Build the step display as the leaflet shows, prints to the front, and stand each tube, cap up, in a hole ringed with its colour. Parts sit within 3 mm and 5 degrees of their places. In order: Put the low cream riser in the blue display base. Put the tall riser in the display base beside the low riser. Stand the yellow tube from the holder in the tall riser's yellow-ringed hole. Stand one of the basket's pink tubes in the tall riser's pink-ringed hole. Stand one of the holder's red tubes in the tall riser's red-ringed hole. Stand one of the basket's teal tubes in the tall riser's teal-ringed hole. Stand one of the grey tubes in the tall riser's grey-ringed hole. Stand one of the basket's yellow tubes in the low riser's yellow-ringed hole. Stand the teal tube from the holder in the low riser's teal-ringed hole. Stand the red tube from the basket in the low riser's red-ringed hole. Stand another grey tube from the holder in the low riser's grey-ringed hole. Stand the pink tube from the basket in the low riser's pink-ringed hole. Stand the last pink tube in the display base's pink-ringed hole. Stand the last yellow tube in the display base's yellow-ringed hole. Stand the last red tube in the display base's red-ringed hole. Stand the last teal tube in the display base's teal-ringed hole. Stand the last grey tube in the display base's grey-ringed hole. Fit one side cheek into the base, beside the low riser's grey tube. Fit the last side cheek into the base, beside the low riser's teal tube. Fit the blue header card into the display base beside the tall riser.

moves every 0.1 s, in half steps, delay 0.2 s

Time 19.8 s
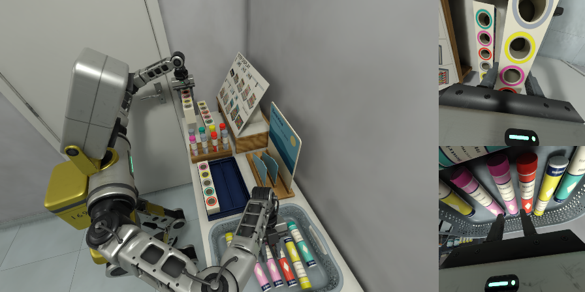C544 R531675298513585448597500524034e492612264 L448632476501600501402501479051e382602473

L552468378e559446479
L553478373e564452474
L553490373e573462470
L555498373e578468464
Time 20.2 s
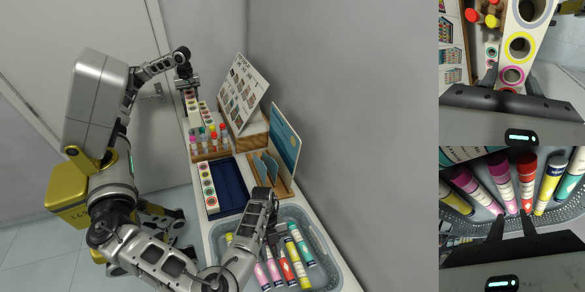C544 R531675298513585448597500524034e492612264 L459623450499600501403500478051e397592468

L555506373498498499500e582470457
L555514373e582474449
L553524373e584482442
L554534375e585490436
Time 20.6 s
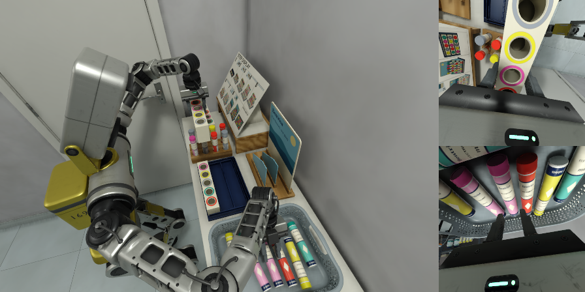C544 R531675298513585448597500524034e492612264 L470622423500600500403500477051e414585459

L553548382e583500434
L549564389498498499500e578512433
L544584403e572536443
L538600421
